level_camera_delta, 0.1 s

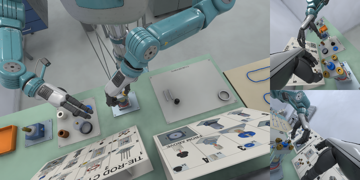R -236 465 169, 46 88 -11, 71 -44 -55, 96, tips 15 -12 123, 21 106 124, 4 106 125. L -101 482 212, 0 100 0, 79 0 62, 32, tips 15 -24 124, 21 -70 125, 4 -71 125. Base. Camera 669, -9 90 43, 99 10 0

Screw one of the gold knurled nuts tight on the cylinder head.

R500500500t500500500i500500500m500500500 L502501504500471500497t500499500i500502500m500503500 B500500500
